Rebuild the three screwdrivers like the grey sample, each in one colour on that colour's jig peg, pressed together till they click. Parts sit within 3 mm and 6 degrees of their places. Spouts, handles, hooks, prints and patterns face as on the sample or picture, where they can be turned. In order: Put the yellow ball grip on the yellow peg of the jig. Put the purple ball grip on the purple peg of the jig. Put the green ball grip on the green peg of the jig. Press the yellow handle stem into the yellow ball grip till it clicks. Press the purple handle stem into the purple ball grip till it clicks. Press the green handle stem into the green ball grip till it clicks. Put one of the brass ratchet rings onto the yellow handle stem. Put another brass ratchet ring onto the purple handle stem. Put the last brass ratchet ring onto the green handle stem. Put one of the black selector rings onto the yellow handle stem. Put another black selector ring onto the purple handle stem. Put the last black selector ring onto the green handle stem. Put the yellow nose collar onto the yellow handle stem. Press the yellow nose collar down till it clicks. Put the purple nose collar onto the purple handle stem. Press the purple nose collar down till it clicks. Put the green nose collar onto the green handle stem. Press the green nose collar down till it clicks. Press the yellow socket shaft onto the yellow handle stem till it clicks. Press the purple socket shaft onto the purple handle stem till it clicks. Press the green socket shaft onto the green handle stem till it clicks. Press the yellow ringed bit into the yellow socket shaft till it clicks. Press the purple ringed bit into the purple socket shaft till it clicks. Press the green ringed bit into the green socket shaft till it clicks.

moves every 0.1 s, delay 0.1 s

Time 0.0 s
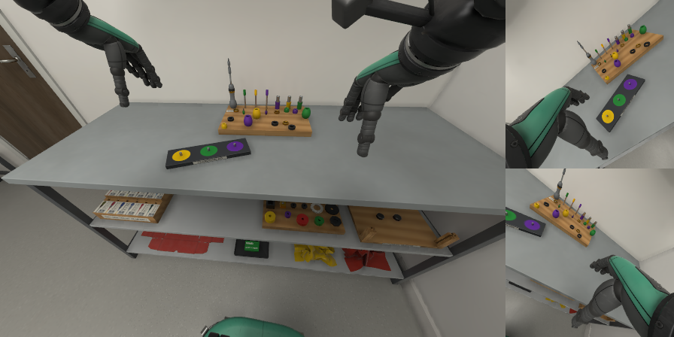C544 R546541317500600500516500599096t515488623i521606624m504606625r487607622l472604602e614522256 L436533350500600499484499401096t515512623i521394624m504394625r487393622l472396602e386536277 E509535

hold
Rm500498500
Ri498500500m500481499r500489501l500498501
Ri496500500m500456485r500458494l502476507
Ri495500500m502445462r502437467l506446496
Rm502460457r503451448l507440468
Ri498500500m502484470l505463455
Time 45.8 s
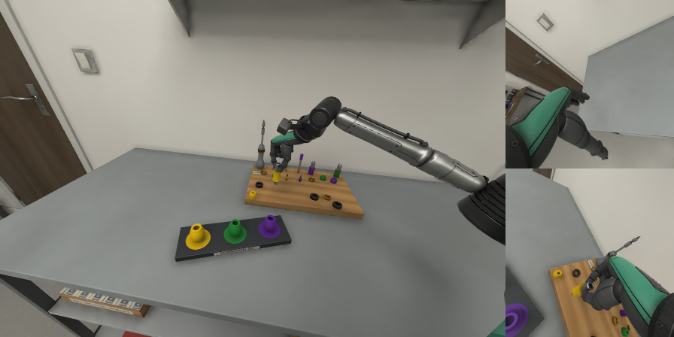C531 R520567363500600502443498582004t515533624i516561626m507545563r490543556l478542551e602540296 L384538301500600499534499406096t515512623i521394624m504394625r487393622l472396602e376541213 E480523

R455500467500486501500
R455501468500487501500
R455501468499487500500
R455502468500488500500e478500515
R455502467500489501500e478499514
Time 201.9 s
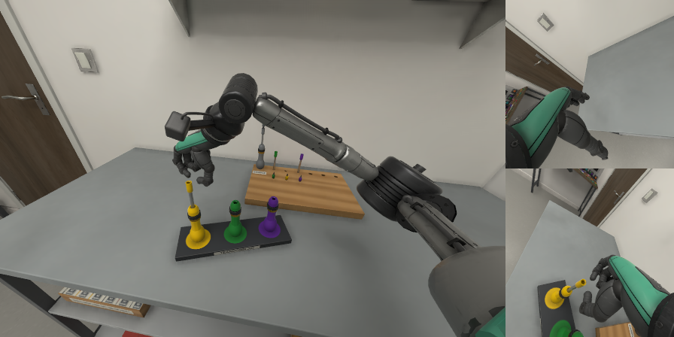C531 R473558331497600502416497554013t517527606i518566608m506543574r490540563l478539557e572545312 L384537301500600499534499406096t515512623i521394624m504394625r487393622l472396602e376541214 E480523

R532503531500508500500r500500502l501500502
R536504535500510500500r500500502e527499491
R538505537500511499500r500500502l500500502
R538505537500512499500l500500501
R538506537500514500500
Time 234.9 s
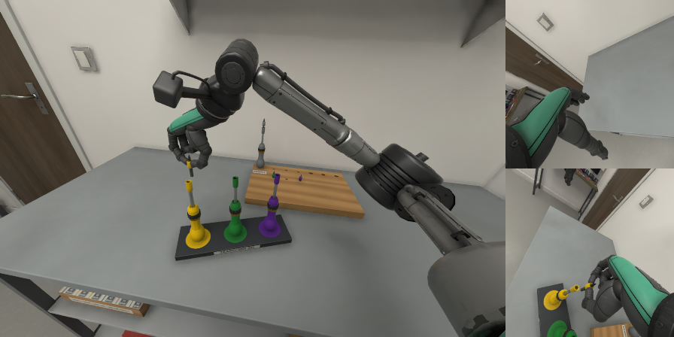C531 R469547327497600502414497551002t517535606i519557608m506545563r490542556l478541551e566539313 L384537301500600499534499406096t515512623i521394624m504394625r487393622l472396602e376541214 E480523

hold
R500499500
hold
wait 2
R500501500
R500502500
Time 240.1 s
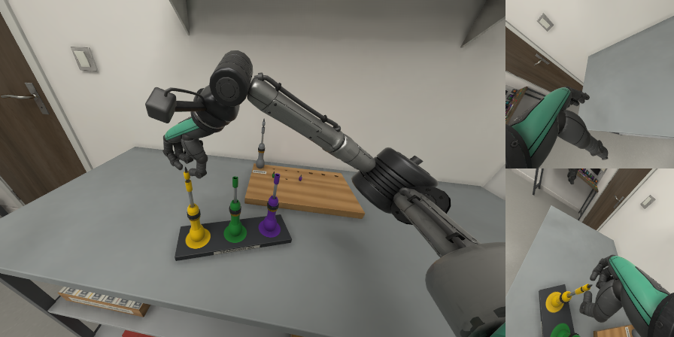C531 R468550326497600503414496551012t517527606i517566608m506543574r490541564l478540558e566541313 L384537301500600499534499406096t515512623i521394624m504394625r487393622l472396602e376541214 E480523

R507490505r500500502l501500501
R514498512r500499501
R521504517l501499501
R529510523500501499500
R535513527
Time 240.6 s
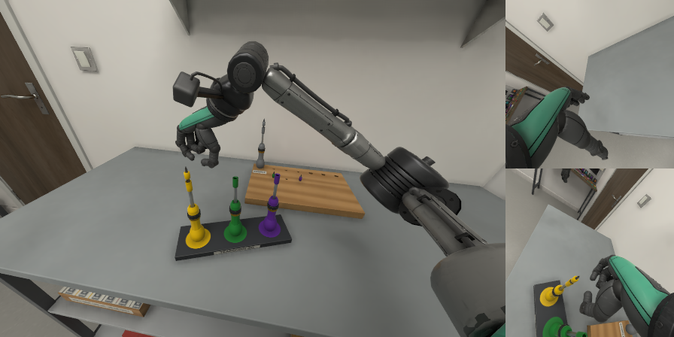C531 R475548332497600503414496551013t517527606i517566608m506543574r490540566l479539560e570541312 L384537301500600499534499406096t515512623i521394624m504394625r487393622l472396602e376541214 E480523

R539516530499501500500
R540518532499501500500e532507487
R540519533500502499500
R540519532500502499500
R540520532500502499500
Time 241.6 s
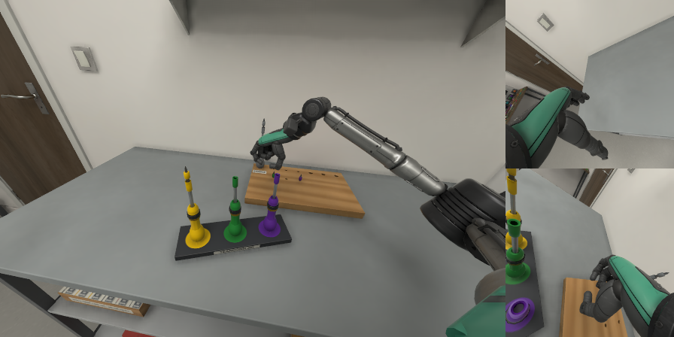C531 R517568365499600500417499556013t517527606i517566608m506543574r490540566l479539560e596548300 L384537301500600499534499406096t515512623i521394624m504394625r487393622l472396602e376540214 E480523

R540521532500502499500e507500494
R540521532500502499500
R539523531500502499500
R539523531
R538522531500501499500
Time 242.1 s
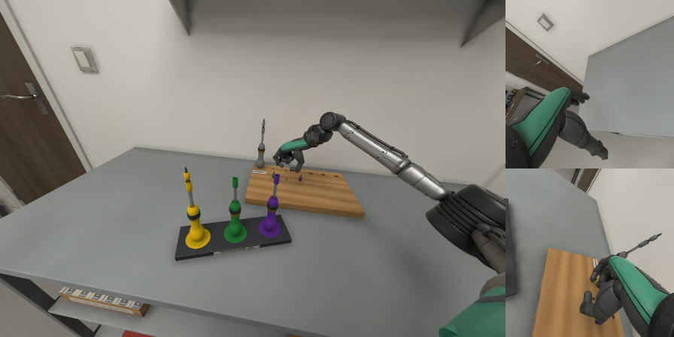C531 R538580382500600500419500559013t517527606i517566608m506543574r490540566l479539560e598550298 L384537301500600499534499406096t515512623i521394624m504394625r487393622l472396602e376541214 E480523

R537522530500502499500
R533521526
R528519522
R519514515
R510511508
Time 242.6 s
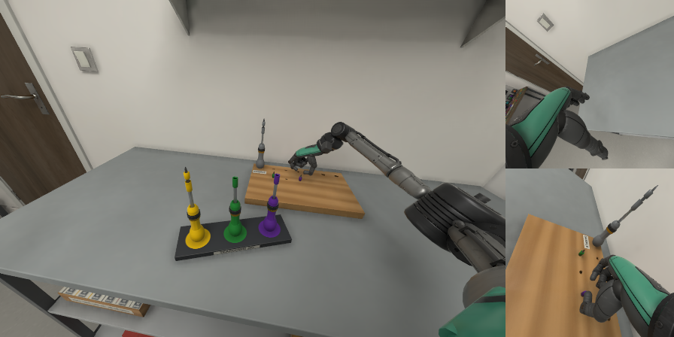C531 R556592396500600499420500560013t517527606i517566608m506543574r490540566l479539560e590552303 L384537301500600499534499406096t515512623i521394624m504394625r487393622l472396602e376541214 E480523

R504506503
R501502501
hold
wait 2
R499504501
R499508501
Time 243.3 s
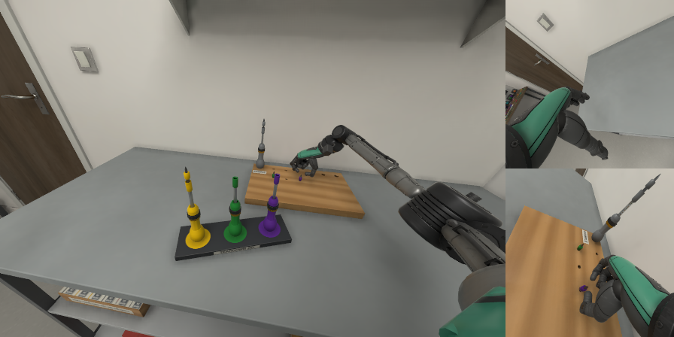C531 R557593397501600500420500560013t517527606i517566608m506543574r490540566l479539560e590553303 L384537301500600499534499406096t515512623i521394624m504394625r487393622l472396602e376541214 E480523

R499512501
R500513501
R500511500
R500507500
R500503499
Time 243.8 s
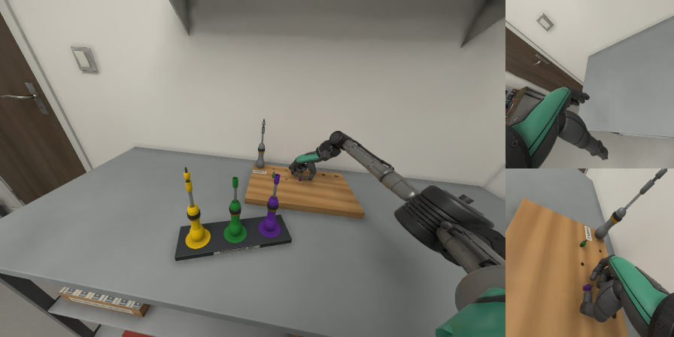C531 R557599398501600500420501560013t517527606i517566608m506543574r490540566l479539560e588555303 L384537301500600499534499406096t515512623i521394624m504394625r487393622l472396602e376541214 E480523

R500501499
hold
hold
R500500501t500503500i500497500
Rt500505500i500495500
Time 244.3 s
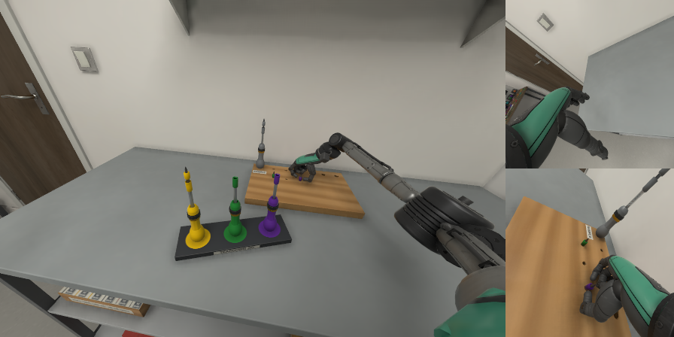C531 R557600397501600500420500560012t517528606i517566608m506543574r490540566l479539560e589555303 L384537301500600499534499406096t515512623i521394624m504394625r487393622l472396602e376541214 E480523

R500500500
Ri501495500
Ri501495500
Rt500502500i500495500
Rt500502500i500495500
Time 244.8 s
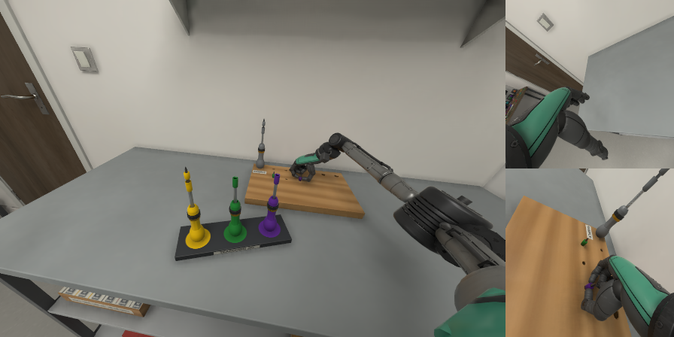C531 R557600398501600500420500560004t517533606i519559608m506543574r490540566l479539560e588555303 L384537301500600499534499406096t515512623i521394624m504394625r487393622l472396602e376541214 E480523

Rt500499500i500499500
R501496500t501501499i501498498m500500499r500500499l500500499
R501491500t501504497i501496496m500500497r500500497l500500497
R500485500t501506497i501495497l501500497
R499482498m500500497r500500497
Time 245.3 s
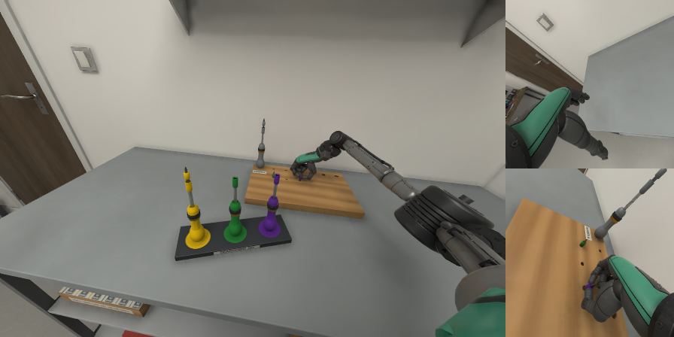C531 R557598398500600500420500560002t518534606i519557607m506544572r490540564l479539558e588555303 L384537301500600499534499406096t515512623i521394624m504394625r487393622l472396602e376541214 E480523

R496482492t500505498i501494497m500500497r500500497l501501497e511493495
R491483485m500500497
R486481477i501493497m500500497r500500497l500500498
R482476470500500501500m500500497r500501497l500500498
R479471465
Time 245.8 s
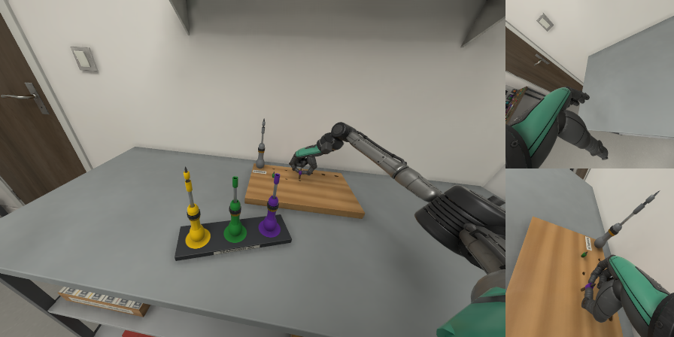C531 R553588390501600500420501560001t518534606i518557608m506544567r490540560l479540554e595552300 L384537301500600499534499406096t515512623i521394624m504394625r487393622l472396602e376540214 E480523

R476468461500501501500m500500497r500501498l500501498
R475466460500501501500
R475466460500501502500
R476466460m500501499r499501499l500501499
R476466459
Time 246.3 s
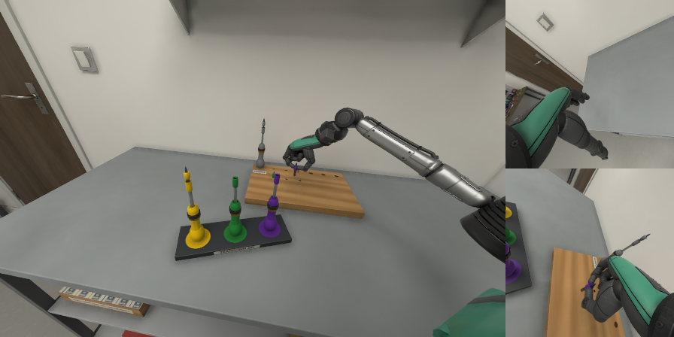C531 R539570368499600502421498562001t518534606i518557608m506544564r490541557l479541552e607546290 L384537301500600499534499406096t515512623i521394624m504394625r487393622l472396602e376541214 E480523

R475466460500500501500
R475467460m500501499r500501499
R475468459500501501500e502489499
R475469460e499491502
R478474464
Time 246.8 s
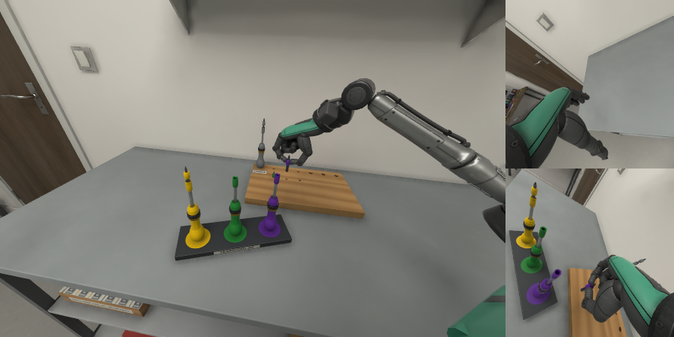C531 R527554348498600503422497562002t518534606i518557608m506545562r490542556l478541551e609542288 L384537301500600499534499406096t515512623i521394624m504394625r487393622l472396602e376540214 E480523

R481481469
R487490478
R492496488
R496500495
R499500498
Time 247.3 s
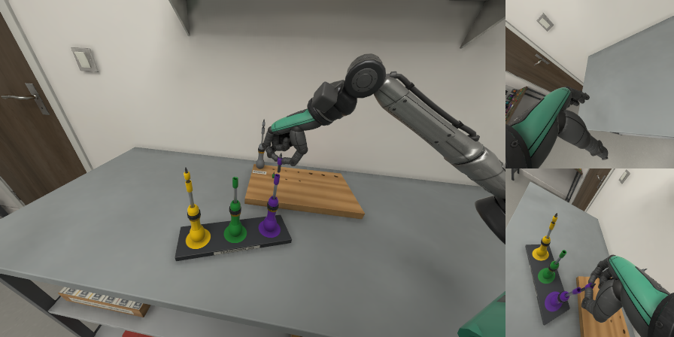C531 R519548336498600502422497563002t518534606i518557608m506545562r490542556l478541551e607541291 L384537301500600499534499406096t515512623i521394624m504394625r487393622l472396602e376541214 E480523

hold
R500499500500500501500
R500500500
hold
hold
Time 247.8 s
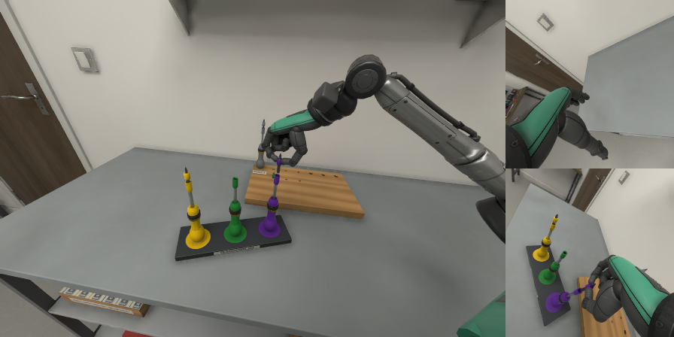C531 R519548336497600502422497562002t518534606i518557608m506545562r490542556l478541551e607541291 L384537301500600499534499406096t515512623i521394624m504394625r487393622l472396602e376541214 E480523

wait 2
R500501500
R500503500
R500504499
R500504499
R500505500500500501500
R500505500
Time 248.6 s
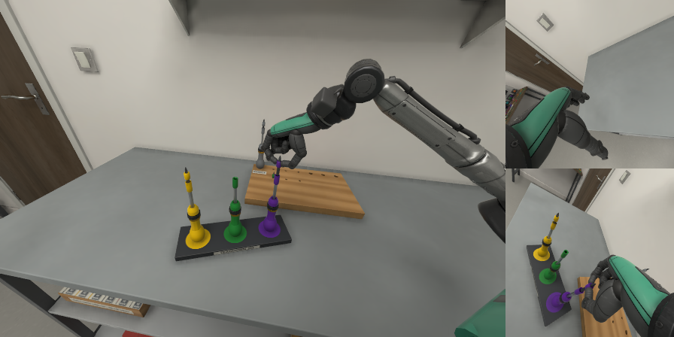C531 R519550336497600502422497562002t518534606i518557608m506545562r490542556l478541551e608541290 L384537301500600499534499406096t515512623i521394624m504394625r487393622l472396602e376541214 E480523

R500505500
R500505500
R500505500
R500504500
hold
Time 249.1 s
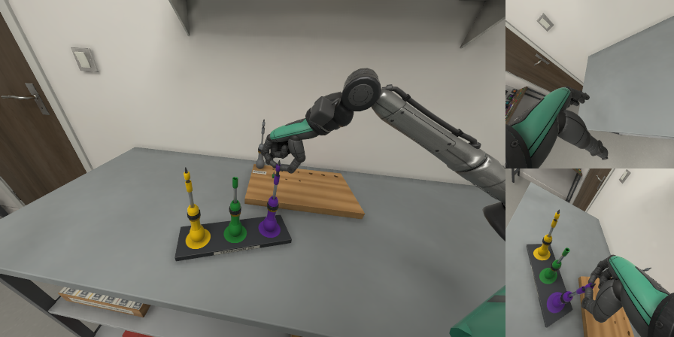C531 R519553336496600502422496562002t518534606i518557608m506545562r490542556l478541551e609542288 L384537301500600499534499406096t515512623i521394624m504394625r487393622l472396602e376541214 E480523

hold
hold
Rt500509496i502489494m500499501r500501500
Rt501514493i503485490
R500501499t501515492i503484489m500500501
R500503499t502516492i504483489
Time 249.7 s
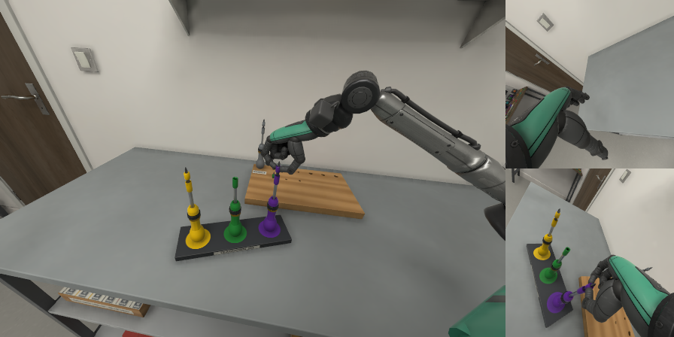C531 R519553336496600502422496562001t517534606i519557608m506544563r490543556l478541551e609542288 L384537301500600499534499406096t515512623i521394624m504394625r487393622l472396602e376541214 E480523

R500504500
R501506500m500500499
R501508500
R500509500
R500510500
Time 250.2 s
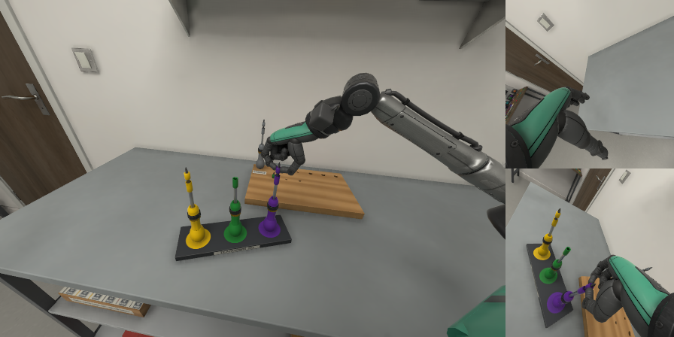C531 R519554336496600503422495562002t517534606i518557608m506545563r490543556l478541551e610542288 L384537301500600499534499406096t515512623i521394624m504394625r487393622l472396602e376541214 E480523

hold
R500500501t503516492i504484491
hold
R500501502500500500500
hold
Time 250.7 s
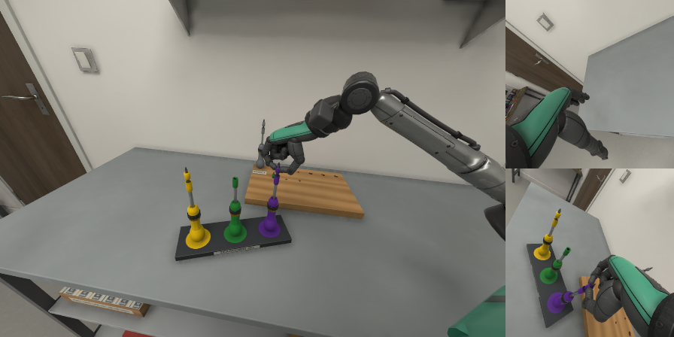C531 R519553336496600502422496562002t517534606i518557608m506545562r490543556l478541551e609542288 L384537301500600499534499406096t515512623i521394624m504394625r487393622l472396602e376541214 E480523

hold
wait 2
R500501500t501511495i502489494
Rt500503499i500497499
Rt500499500i500501500
Rt500498500i500502500
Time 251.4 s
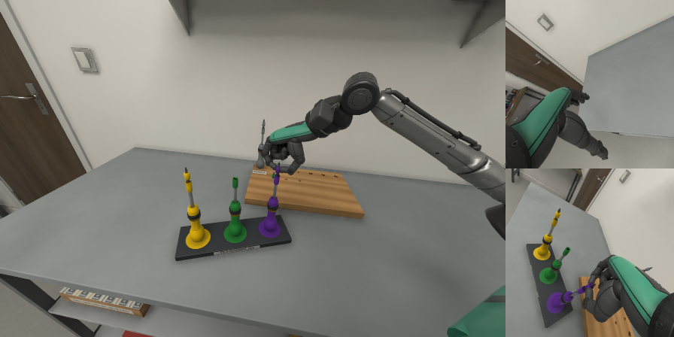C531 R519554336496600503422495562002t517534606i518557609m506545562r490543556l478541551e609542288 L384537301500600499534499406096t515512623i521394624m504394625r487393622l472396602e376541214 E480523

Rt500497501i500502500
Rt500497501i499502500
Rt500493501i499508499m500499503r500499502l500499501
Rt500495499m500499507r500500504l500499504
Rt501498499m500499508r500499504l500499503
Rm500500506l501499505
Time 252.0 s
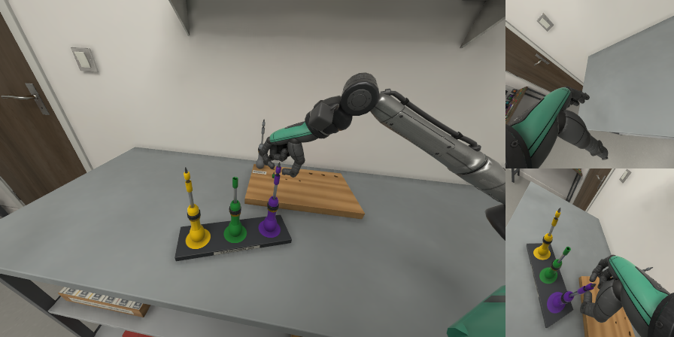C531 R519554336496600502422496562013t517527607i518565608m506544566r490542558l478541553e609542288 L384537301500600499534499406096t515512623i521394624m504394625r487393622l472396602e376541214 E480523

R500499500m500500505r500497504l501499504
R500495500r500498504l501499504
R500489499r500499504l500500502
R500481499l500500501
R500479502l500500501
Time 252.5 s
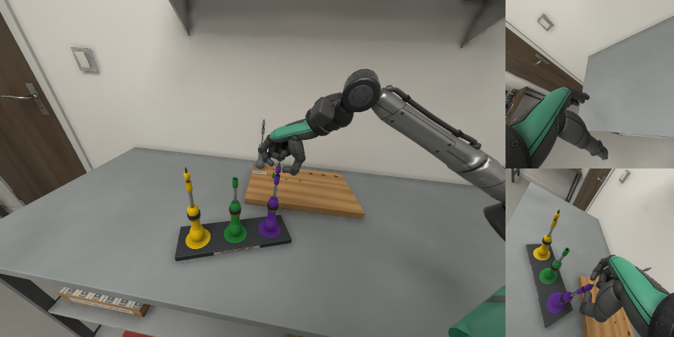C531 R519551336496600502422496562013t518527606i517567607m506543574r490540565l479539559e608542290 L384537301500600499534499406096t515512623i521394624m504394625r487393622l472396602e376541214 E480523

R502485510500500499500r500500501
R503496519
R505508529499501499500
R506517536
R506524541500502500500
